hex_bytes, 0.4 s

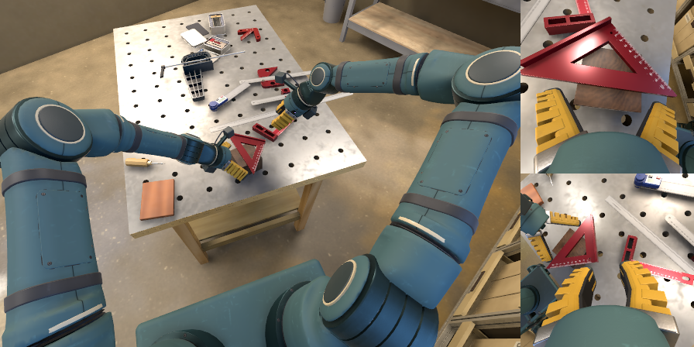R 60 573 581, -55 82 15, 27 1 96, 36. L -77 686 495, 59 74 33, 49 0 -87, 87. Camera 730, 0 84 55, 100 0 0

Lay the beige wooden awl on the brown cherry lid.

7448F55E98008008009A57AB7A45A18CE7F870275A
